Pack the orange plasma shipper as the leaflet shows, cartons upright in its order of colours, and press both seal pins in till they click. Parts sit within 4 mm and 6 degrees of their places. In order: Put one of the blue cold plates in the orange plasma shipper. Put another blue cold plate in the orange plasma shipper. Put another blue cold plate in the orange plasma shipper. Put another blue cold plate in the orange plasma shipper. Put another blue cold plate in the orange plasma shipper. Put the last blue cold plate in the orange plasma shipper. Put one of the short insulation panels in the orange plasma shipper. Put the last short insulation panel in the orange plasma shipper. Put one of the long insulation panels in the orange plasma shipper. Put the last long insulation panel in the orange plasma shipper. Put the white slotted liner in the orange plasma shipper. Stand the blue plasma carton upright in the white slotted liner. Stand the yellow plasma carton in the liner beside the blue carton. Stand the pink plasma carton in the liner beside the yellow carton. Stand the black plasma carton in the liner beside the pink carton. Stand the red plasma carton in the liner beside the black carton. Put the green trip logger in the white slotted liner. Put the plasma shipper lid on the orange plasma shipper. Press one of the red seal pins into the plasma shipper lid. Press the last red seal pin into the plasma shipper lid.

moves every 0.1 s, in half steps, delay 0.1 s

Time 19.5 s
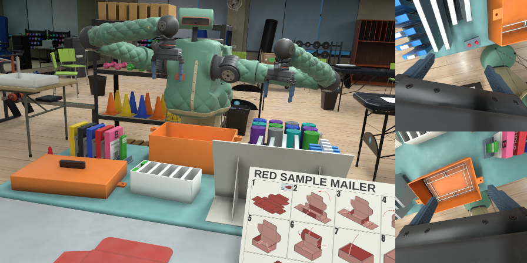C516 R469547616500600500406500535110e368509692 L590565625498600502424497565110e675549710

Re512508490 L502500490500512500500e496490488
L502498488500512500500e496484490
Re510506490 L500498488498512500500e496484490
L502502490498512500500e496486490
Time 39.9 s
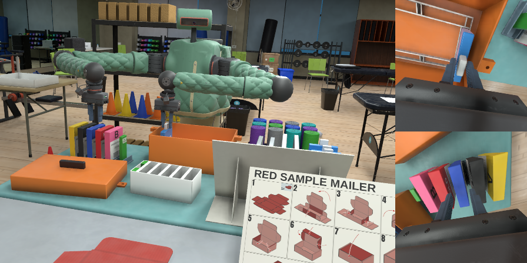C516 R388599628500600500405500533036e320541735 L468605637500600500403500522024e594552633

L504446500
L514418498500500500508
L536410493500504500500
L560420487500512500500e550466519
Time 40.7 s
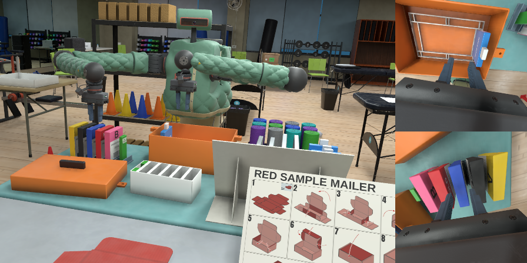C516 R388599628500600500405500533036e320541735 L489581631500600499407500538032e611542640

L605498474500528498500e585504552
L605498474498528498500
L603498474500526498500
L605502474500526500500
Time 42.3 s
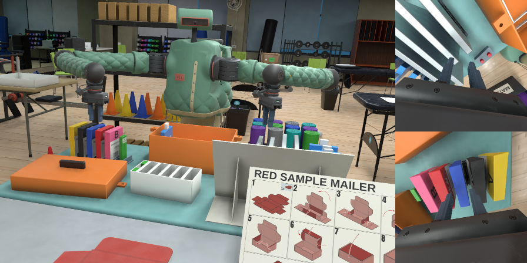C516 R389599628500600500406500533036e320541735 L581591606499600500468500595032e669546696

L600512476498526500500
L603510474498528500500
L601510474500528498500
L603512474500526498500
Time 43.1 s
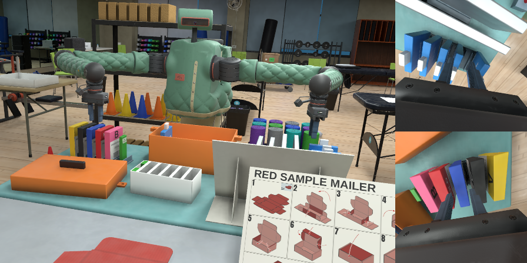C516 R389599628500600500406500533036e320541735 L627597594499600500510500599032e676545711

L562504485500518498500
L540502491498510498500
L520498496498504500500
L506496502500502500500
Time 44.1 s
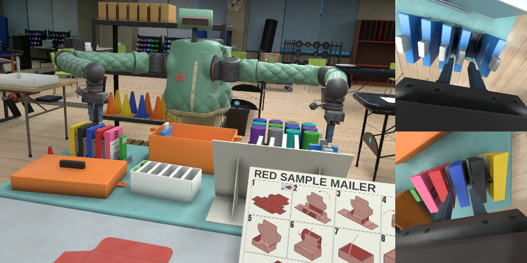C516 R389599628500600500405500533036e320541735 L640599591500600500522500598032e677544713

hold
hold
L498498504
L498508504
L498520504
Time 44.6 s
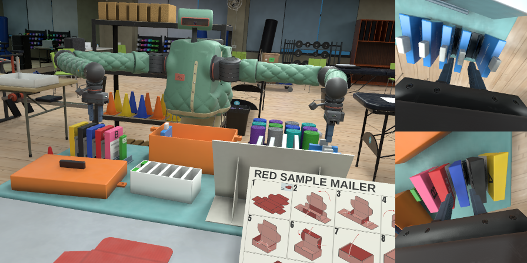C516 R389599628500600500405500533036e320541735 L639599591500600500522500598032e677544712

L500534504
L500542502
L498532502
L498520504
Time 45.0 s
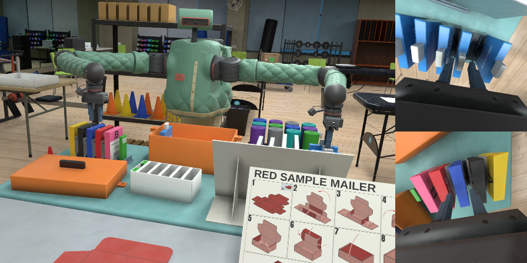C516 R389599628500600500406500533036e320541735 L639607591500600500522500598032e677545712

hold
L500498502
L500496502498500500468
L498496502
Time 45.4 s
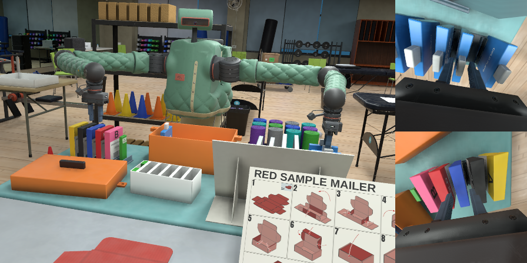C516 R389599628500600500405500533036e320541735 L639610591500600500522500598032e677545712

hold
hold
hold
hold
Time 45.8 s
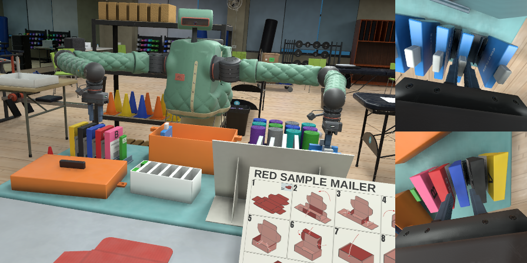C516 R389599628500600500405500533036e320541735 L639610591500600500522500598014e677545713

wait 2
L500480502
L500460502
L498428502
L498402504
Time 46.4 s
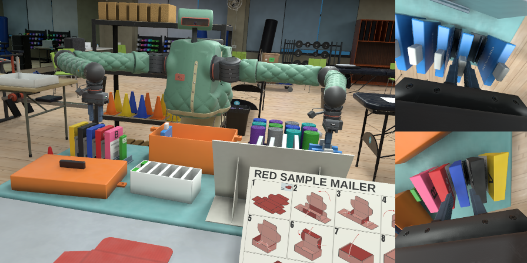C516 R389599628500600500405500533036e320541735 L639607591500600500522500598014e677544713

L498388504
L496390502
L486390502
L472398505
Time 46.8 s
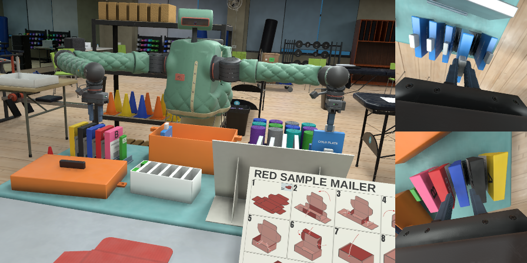C516 R389599628500600500406500533036e320541735 L639582591500600500522500598014e676543711

L448414509
L422432512
L406458516
L396476518
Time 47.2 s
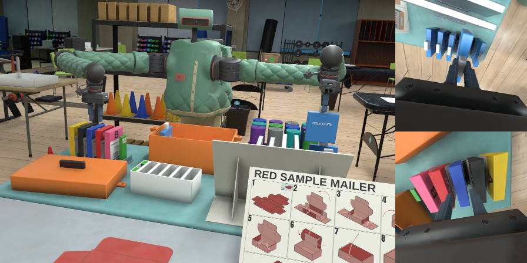C516 R389599628500600500406500533036e320541735 L628567592500600500522500598014e674543707

L392490518
L394494518
Re508504488 L394496518e471502447
L394494518e467502443
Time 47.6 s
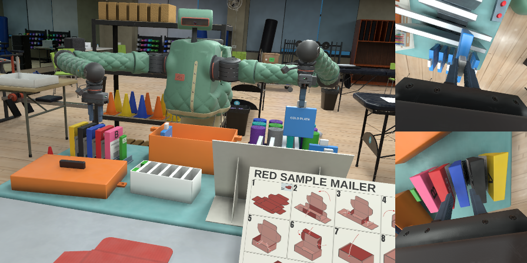C516 R389599628500600500405500533036e320541735 L603565596500600499522501598014e670544697

L392494518e463506439
L394496518e461506437
Re508502488 L392494518e457504435
L394494518e453502433
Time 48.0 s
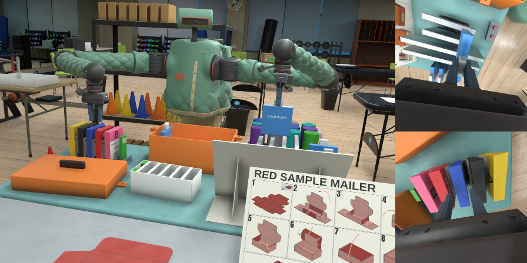C516 R389599628500600500405500533036e320541735 L582565599500600499522501598014e665545689

L394494518
L392494518
L392496518
L396494518
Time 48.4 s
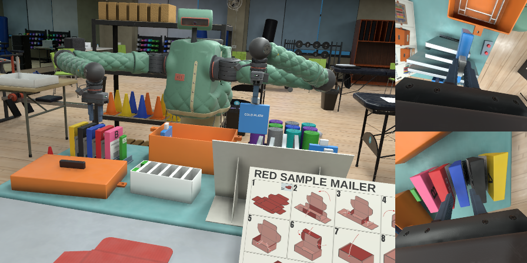C516 R389599628500600500405500533036e320540735 L559565602500600499522501598014e655545676

L394494518
L396494518e431500431
L392494520e425498431
L394494520e421502432
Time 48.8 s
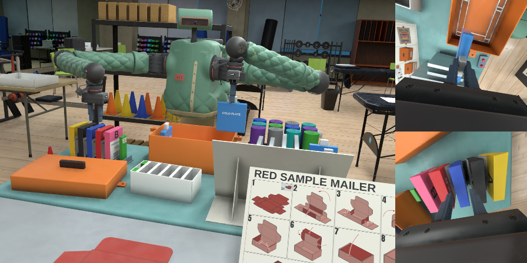C516 R389599628500600500405500533036e320540735 L536565605500600499522500598014e643546662

L396494518e419506436
L394494518500502500500
Re506504490 L394494518e417472444
L396494518e419468450
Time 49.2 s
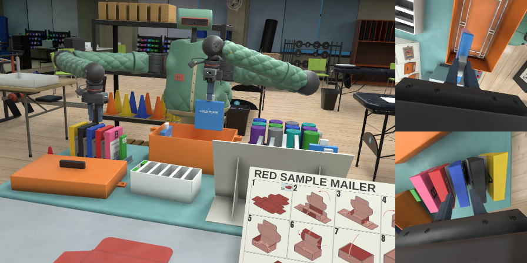C516 R389599628500600500405500533036e320540735 L512565609500600500523500597014e626546649

L394492518e407484448
L398498518e407496452
L414508514
L432518511
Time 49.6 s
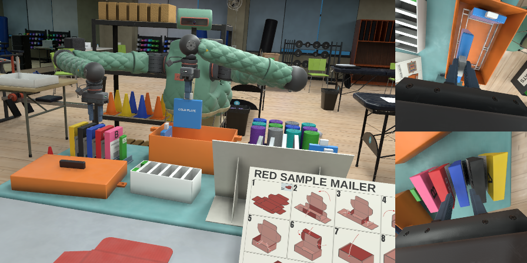C516 R388599628500600500405500533036e320540735 L489565612500600500523500597014e609540639

L462522507
L488522506
L502510504
hold
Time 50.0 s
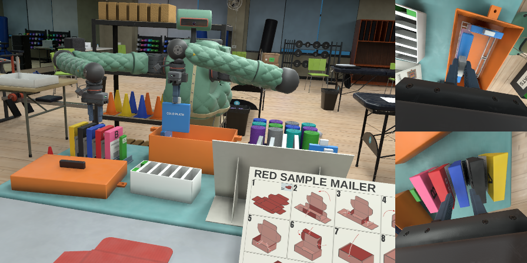C516 R388599628500600500405500533036e320540735 L479571614500600500523500597014e601543636

hold
hold
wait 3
L502496502
hold
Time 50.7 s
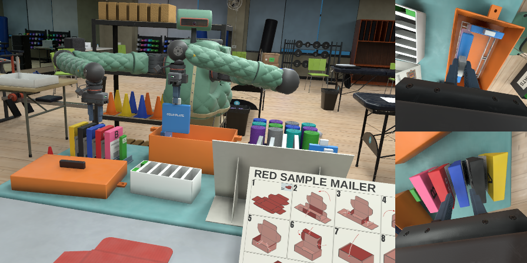C516 R388599628500600500406500533036e320540735 L479571614500600500523500597014e601543636

hold
hold
L502510502e498508498
L502530504e498516498
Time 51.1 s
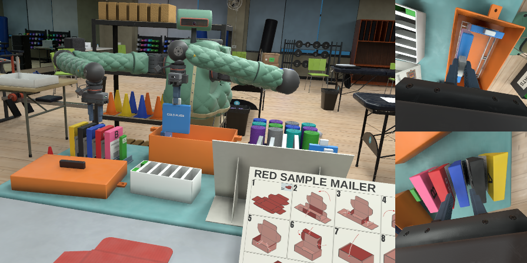C516 R388599628500600500405500533036e320540735 L480571614500600499523500597014e601543636

L502556504502498500500e498526498
L500576502
L500580500
L500578502
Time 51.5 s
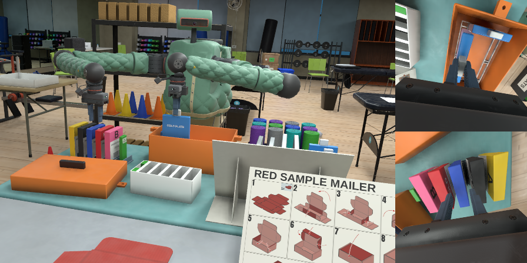C516 R388599628500600500406500533036e320540735 L480586614500600500522500598014e603548636

L502568504
L502554504
L500536504
L500524502
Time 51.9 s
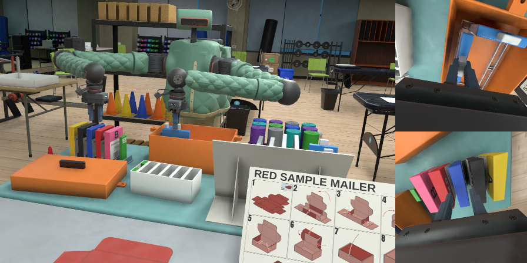C516 R388599628500600500405500533036e320540735 L480601614500600500522500598014e604556637

L500518502e490508498
L500514502
L500506504
hold
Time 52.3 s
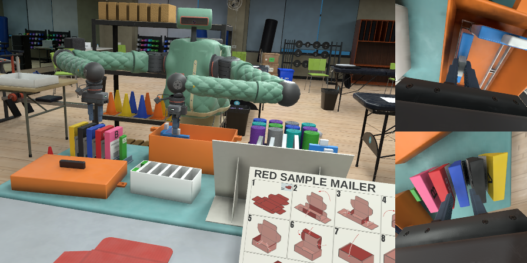C516 R388599628500600500405500533036e320539735 L480605614500600500522500598014e604557638

hold
hold
L500498502500500500510
hold
hold
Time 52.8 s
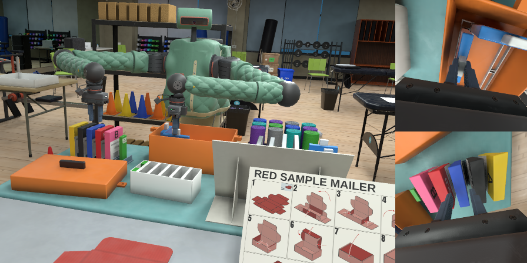C516 R388599628500600500405500533036e320539735 L480605614500600500522500598014e604557638

hold
L500496502
L500482502
L502460502
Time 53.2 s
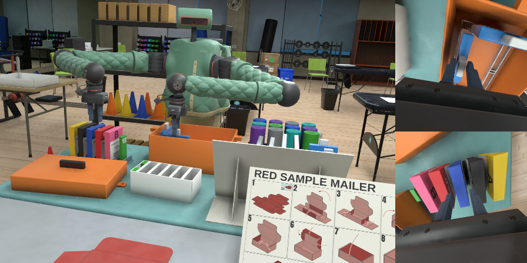C516 R388599628500600500405500533036e320539735 L480605614500600500522500598024e604558638

L510432502
L520410502500500500508
L544410501
L570424501e548468521
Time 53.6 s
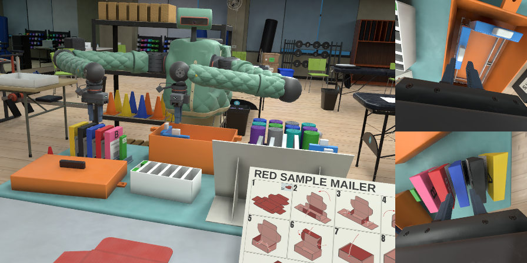C516 R388599628500600500405500533036e320539735 L485588614500600500522500598032e608551639

L592452502e571476535
L602476502e579496544
L610488500e585498552
L610498502
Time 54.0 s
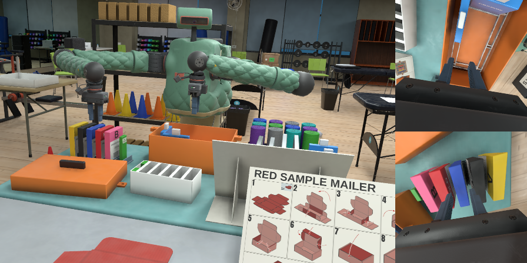C516 R389599628500600500405500533036e320539735 L503581614500600500522500598032e621547646

L608496500
L606502502
L606504502
L606506502
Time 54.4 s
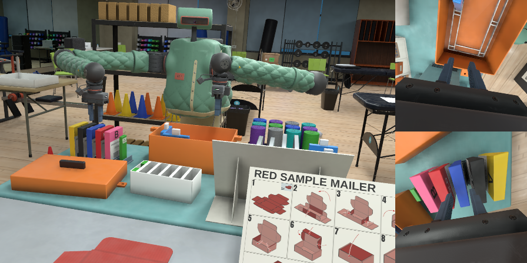C516 R389599628500600500406500533036e320539735 L528582613500600500522500598032e641547660

L604508502
L604510502
L606512502
L606514502
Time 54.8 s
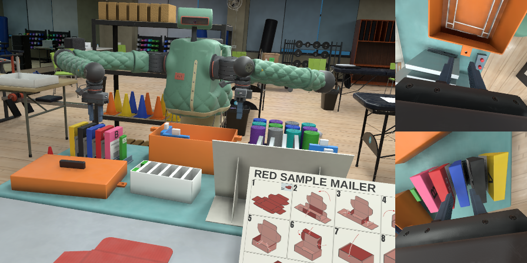C516 R389599628500600500405500533036e320539735 L551585613500600500522500598032e656547677

L606512502
L604512502
L604512502
L606512502
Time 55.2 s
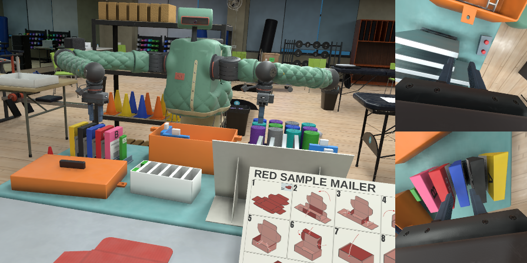C516 R389599628500600500406500533036e320539735 L578589613500600500522500598032e671545699

L604514502
L606514502
L606512502e525496554
L606512502e519498548
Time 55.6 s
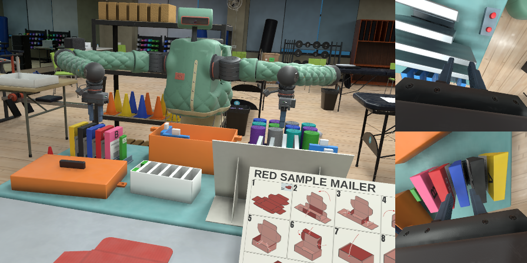C516 R389599628500600500406500533036e320539735 L598592613500600500522500598032e676543711

L608512502e517500546
L604512500
L604514502
L604512504
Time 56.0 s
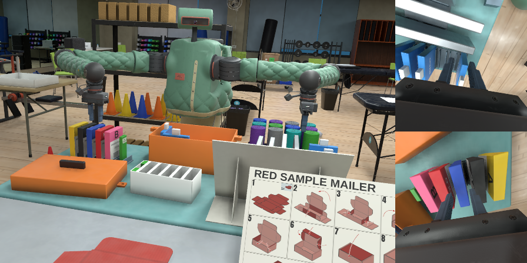C516 R389599628500600500406500533036e320540735 L622596613500600500522500598032e681542724

L592510502
L578508502
L554504503
L534500503e500506498
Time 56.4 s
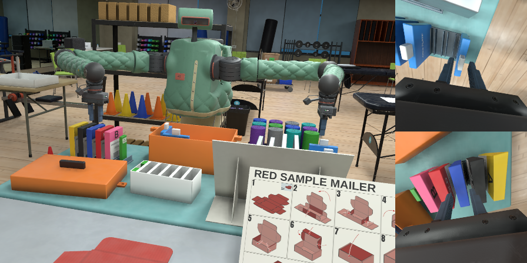C516 R389599628500600500406500533036e320540735 L642599613500600501522500598032e683540733

L514498502
hold
hold
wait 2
L498496502
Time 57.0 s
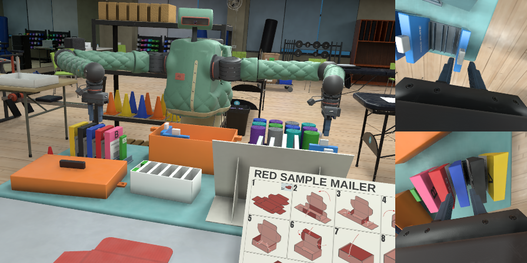C516 R389599628500600500405500533036e320540735 L645599613500600500522500598032e683540734

L496496502
hold
hold
hold
L500508504498502500500
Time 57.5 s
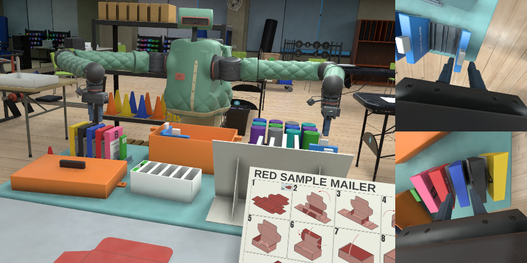C516 R389599628500600500405500533036e320540735 L644599613500600500522500598032e683540734

L500522504
L500534502
L498540502
L498532502
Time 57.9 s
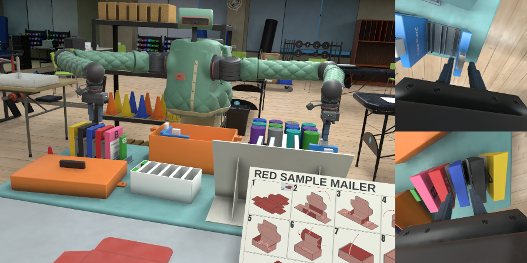C516 R389599628500600500406500533036e320540735 L644607613500600500523500597032e683540734

L498522502
hold
hold
L500496502500500500468
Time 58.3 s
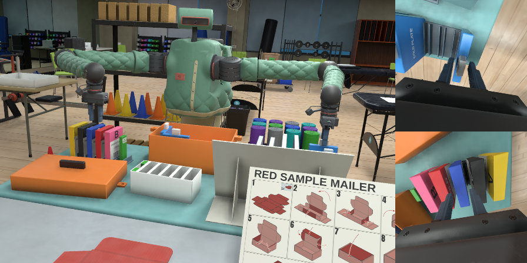C516 R389599628500600500405500533036e320540735 L644610613500600500523500597032e683540734

hold
hold
hold
hold
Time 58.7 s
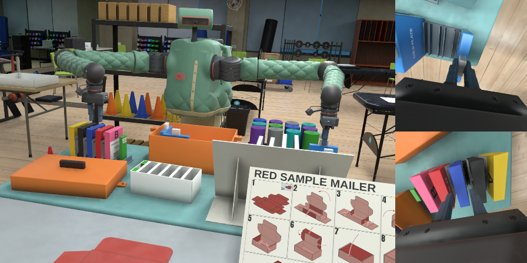C516 R389599628500600500405500533036e320540735 L644610613500600500523500597013e683540734

hold
L498480502
L498458502
L500428504
L498402504e498506490
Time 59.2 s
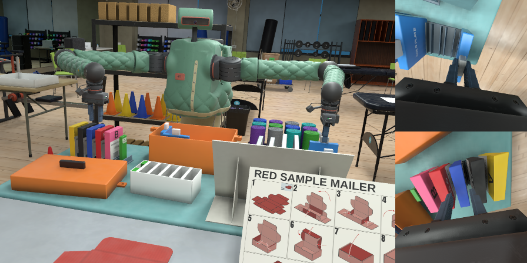C516 R389599628500600500405500533036e320540735 L644605613500600500523500597014e683539734

L498388504e498512488
L498386502
L492390502
L482390506
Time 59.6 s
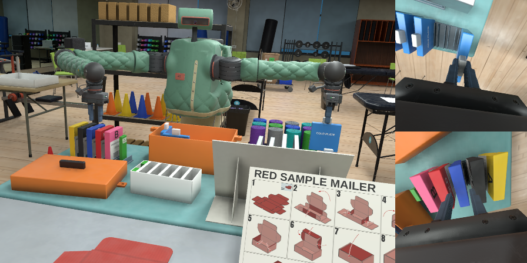C516 R389599628500600500406500533036e320540735 L644582613500600500523500597014e683540734

L460400511
L438418519
L416444522
L401468526
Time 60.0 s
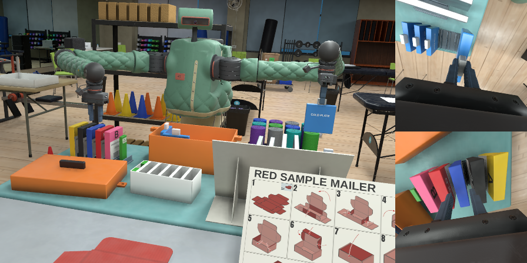C516 R389599628500600500406500533036e320540735 L634563616500600500523500597014e682540730

L395484528
L393492528
L395496528
L395496530
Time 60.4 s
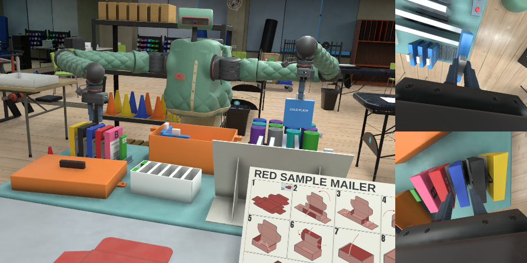C516 R389599628500600500405500533036e320540735 L612561621500600500523500597014e680540723

L391498530
L393498528
L391498528
L393500530
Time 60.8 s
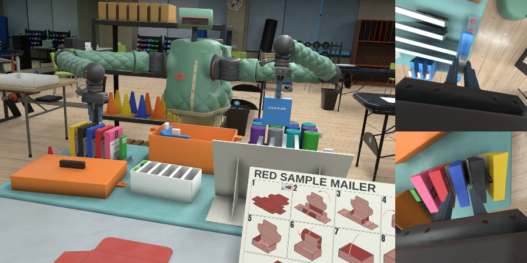C516 R389599628500600500405500533036e320540735 L585561628500600500523500597014e675542709

L393502530
Re508504490 L393500528e460504419
L393500528e452502415
L393498530e450504413
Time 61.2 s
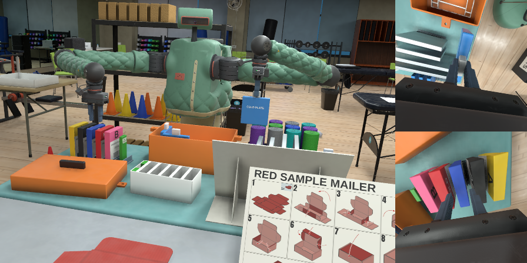C516 R389599628500600500405500533036e320540735 L563563633500600500523500597014e668542694

L393500530e444506411
L393500528e434504407
L397500528e432504411
L395500530e428506411
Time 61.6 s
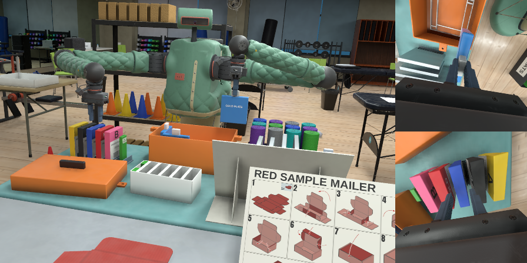C516 R389599628500600500405500533036e320540735 L539564639500600500523500597014e655543675

L395500530e422504412
L395500528e410500412
L395500528
L395500530
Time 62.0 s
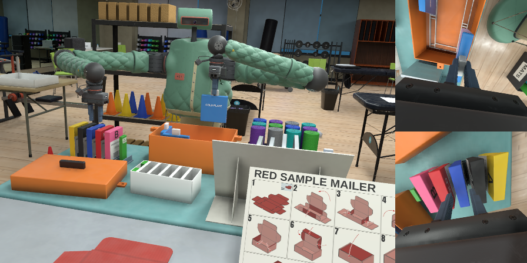C516 R389599628500600500405500533036e320540735 L519565644500600500523500597014e642543661

L397500528
L397500528
L412506524e409504444
L426512523e425504459
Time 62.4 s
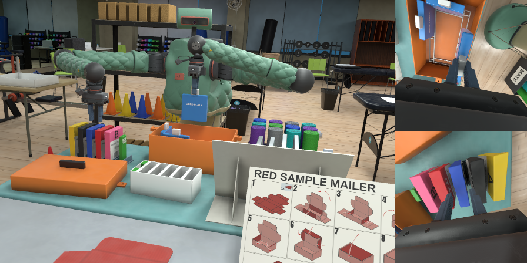C516 R389599628500600500405500533036e320540735 L497566650500600500523500597014e620543645

L456518515
L484518508
L498506502
hold
